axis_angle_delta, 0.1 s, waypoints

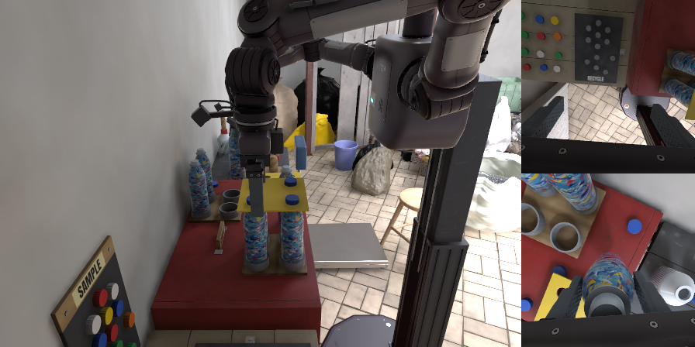R 592 -362 1108, 17 10 -98, 50 -87 0, 62. L 455 427 1309, 0 0 -100, 0 -100 0, 110. Base. Camera 423 964 1602, 5 -90 -43, -100 -3 -4

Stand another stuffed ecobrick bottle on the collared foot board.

right position: 0.9 4.0 3.0; rotation: 0.05 -0.72 -0.69 0.3; gripper: 5.0
left position: 0.0 0.0 0.0; rotation: -0.28 -0.96 0.04 0.1
base: 0.0 0.0 0.0
